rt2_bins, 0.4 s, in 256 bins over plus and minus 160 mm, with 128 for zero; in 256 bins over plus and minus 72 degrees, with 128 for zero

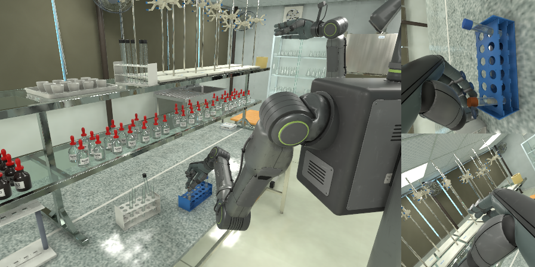R 725 7 860, 44 87 -24, 89 -38 25, 114, tips 18 -13 147, 25 124 148, 5 125 149, -15 125 145, -33 123 122. L 638 422 112, -18 62 -77, -98 -5 18, 10, tips 18 -41 148, 29 -71 150, 7 -64 148, -12 -49 68, -26 -49 61. Camera -455 572 793, 93 -17 -33, -17 -99 2

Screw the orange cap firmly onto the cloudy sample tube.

0 128 128 128 128 128 128 0 128 128 128 128 128 128 128 128 128 128 128 128 128 128 128 128 128 128 128 128 128 219 128 132 127 127 123 128 128 124 128 128 128 128 128 128 128
